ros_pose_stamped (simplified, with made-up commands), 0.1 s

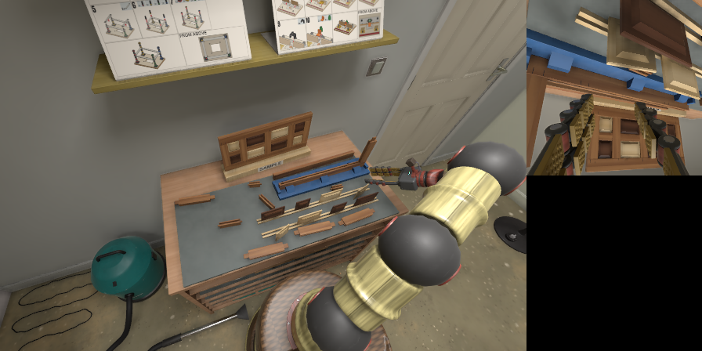R 437 -519 156, 71 40 -58, -52 85 -5, 50. Camera 44 155 949, 57 -22 -79, -36 -93 0
pose: {position: {x: 0.4368, y: -0.5185, z: 0.1555}, orientation: {x: -0.253, y: 0.853, z: 0.101, w: 0.445}}
gripper: {position: 0.0498}

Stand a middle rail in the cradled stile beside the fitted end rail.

pose: {position: {x: 0.4199, y: -0.4997, z: 0.1565}, orientation: {x: -0.330, y: 0.863, z: 0.109, w: 0.366}}
